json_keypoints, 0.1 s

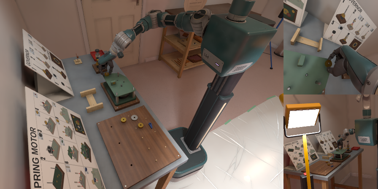R 543 -303 96, -1 1 -100, 98 -21 -1, 11, tips 10 29 124, 21 64 125, 7 45 69, -10 42 62, -21 40 56. Base. Camera 658 471 671, -30 -65 -70, -93 36 7
{"arm": {"points": [544.0, -303.3, 215.5, 527.6, -299.3, 95.8, 557.5, -305.9, 95.3], "thumb": [9.8, 28.7, 124.4], "index": [20.6, 63.7, 125.3], "middle": [6.7, 45.0, 68.9], "ring": [-9.7, 41.9, 61.9], "little": [-21.1, 40.5, 56.1]}, "base": [0.0, 0.0, 0.000]}

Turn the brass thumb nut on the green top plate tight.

{"arm": {"points": [543.8, -303.2, 215.6, 532.4, -300.4, 95.8, 552.0, -304.7, 95.5], "thumb": [19.8, 43.7, 120.4], "index": [17.5, 49.9, 121.3], "middle": [6.6, 44.9, 69.0], "ring": [-9.7, 41.8, 62.0], "little": [-20.7, 40.6, 56.1]}, "base": [-0.1, 0.0, 0.000]}
